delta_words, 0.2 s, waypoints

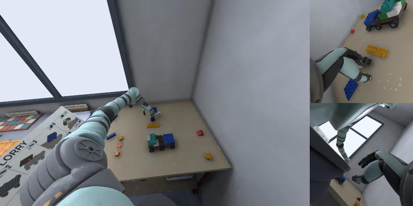R 183 467 -29, -44 50 74, -25 -87 43, 35, tips 13 16 104, 18 63 106, 4 64 105. L -81 573 567, -1 100 0, -96 -1 29, 43, tips 12 -9 105, 19 -71 106, 5 -60 103. Base. Head 40 35. Camera 623, -3 63 78, 100 5 0

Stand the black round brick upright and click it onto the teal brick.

R right 0 close 1t500500500i500500500 L right 0 open 13t501519498i494484498m500524466 B500500500
